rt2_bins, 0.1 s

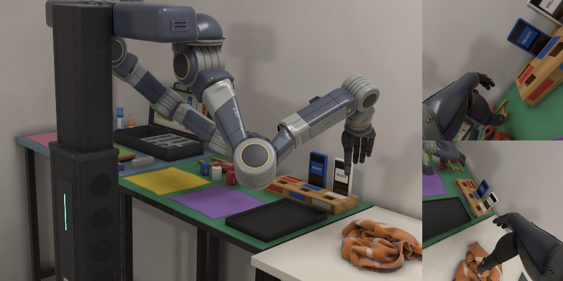R 388 -456 204, 0 0 -100, 86 50 0, 96, tips 15 -12 123, 21 106 124, 4 106 125, -13 107 122, -28 104 102. L 491 -37 101, 51 38 -77, -85 11 -52, 71, tips 16 -3 125, 23 -90 126, 6 -90 125, -10 -41 66, -22 -38 59. Base. Camera -834 -1268 628, 65 72 -25, 74 -67 2

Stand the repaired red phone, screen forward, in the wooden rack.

0 128 128 128 128 128 128 0 128 128 128 128 128 128 128 128 128 128 128 128 128 128 128 130 135 127 120 127 140 65 128 128 128 128 128 128 128 128 128 128 128 128 128 128 128 128 128 128
